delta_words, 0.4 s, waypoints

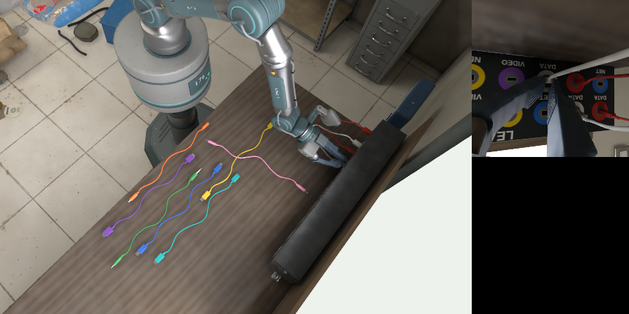R 371 1008 409, 80 40 -44, 55 -22 80, 11. Base. Camera 1067, 1 92 38, 100 -1 0

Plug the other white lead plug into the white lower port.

R left 2 up 1 away 2 tipaway 0 open 15 B500500500
